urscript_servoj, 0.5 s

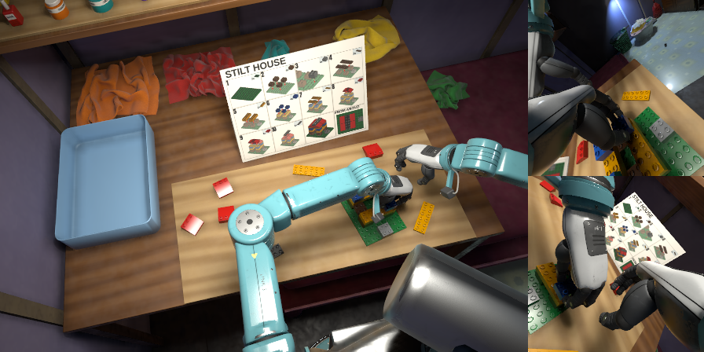R joints 91 60 -76 120 68 -64 32, 518 -200 921, 0 0 -100, 87 50 0, 47, tips 15 16 124, 23 78 125, 6 78 125. L joints 95 5 -91 85 84 -52 -1, 469 -137 872, -1 1 -100, -15 99 1, 25, tips 15 -27 124, 24 -67 125, 6 -67 125. Torso joints 217. Base. Camera 114 217 1851, 46 -4 -89, -20 -98 -7
servoj([1.5863, 1.0494, -1.3336, 2.0919, 1.1891, -1.1151, 0.5638]) # right
rq_move(131) # right
set_thumb([0.015, 0.016, 0.124]) # right
set_index([0.023, 0.078, 0.125]) # right
set_middle([0.006, 0.078, 0.125]) # right
servoj([1.6645, 0.0837, -1.5819, 1.4871, 1.4700, -0.9009, -0.0124]) # left
rq_move(189) # left
set_thumb([0.015, -0.027, 0.124]) # left
set_index([0.024, -0.067, 0.125]) # left
set_middle([0.006, -0.067, 0.125]) # left
set_torso([0.217])
set_base([0.000, 0.000, 0.0000])

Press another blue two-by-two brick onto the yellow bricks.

set_index([0.023, 0.077, 0.125]) # right
servoj([1.6551, 0.0806, -1.5972, 1.5021, 1.4151, -0.8792, 0.0700]) # left
rq_move(227) # left
set_thumb([0.019, -0.064, 0.107]) # left
set_index([0.021, -0.048, 0.119]) # left
set_middle([0.005, -0.047, 0.117]) # left
set_base([0.000, 0.000, -0.0002])
